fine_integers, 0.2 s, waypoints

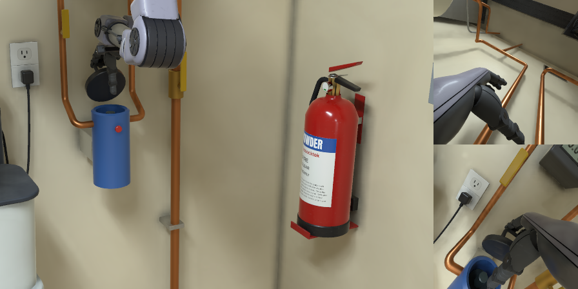R 317 -243 1010, 38 1 -93, 93 2 38, 96, tips 15 -12 123, 26 107 124, 5 106 125, -16 106 122, -40 102 103. L 321 244 1397, 60 -62 50, -9 -68 -73, 96, tips 15 12 123, 26 -106 124, 5 -106 125, -16 -106 122, -40 -102 103. Camera -1402 391 1462, 82 -46 -33, -48 -88 3
31702,-24334,100963,19930,20308,3980,9600,1500,-1205,12306,2603,10653,12403,500,10634,12532,-1610,10619,12174,-3972,10203,10318,32056,24358,139726,-9275,11644,-25693,9600,1526,1200,12310,2594,-10566,12435,500,-10617,12531,-1610,-10617,12175,-3972,-10201,10319

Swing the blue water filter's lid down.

28455,-24467,100622,19934,20324,3979,9600,1499,-1201,12307,2591,10539,12445,500,10631,12533,-1610,10615,12175,-3972,10200,10320,32064,24351,139731,-9280,11637,-25692,9600,1526,1200,12310,2594,-10565,12435,500,-10617,12530,-1610,-10616,12175,-3972,-10201,10319
